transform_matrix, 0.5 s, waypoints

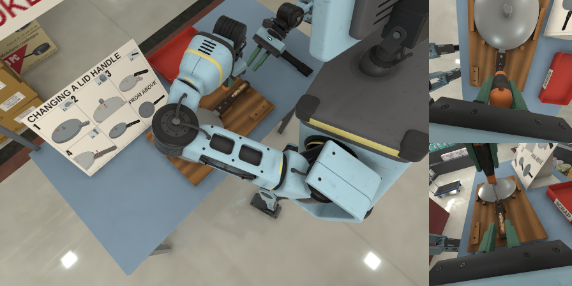R 378 -99 126, 15 83 -53, 98 -18 0, 20. L 400 43 194, 0 0 -100, 96 -28 0, 33. Base. Camera 147 487 952, 20 -29 -94, -83 -56 0
right matrix: 0.091 0.984 0.153 0.378 0.525 -0.177 0.832 -0.099 0.846 0.005 -0.533 0.126; gripper: 0.020
left matrix: 0.275 0.961 -0.005 0.400 0.961 -0.275 -0.003 0.043 -0.004 -0.004 -1.000 0.194; gripper: 0.033
base: 0.000 0.000 0.000

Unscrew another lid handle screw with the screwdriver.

right matrix: 0.090 0.984 0.153 0.378 0.526 -0.177 0.832 -0.098 0.846 0.006 -0.533 0.127
left matrix: 0.936 0.352 -0.005 0.402 0.352 -0.936 0.004 0.043 -0.004 -0.005 -1.000 0.199; gripper: 0.000
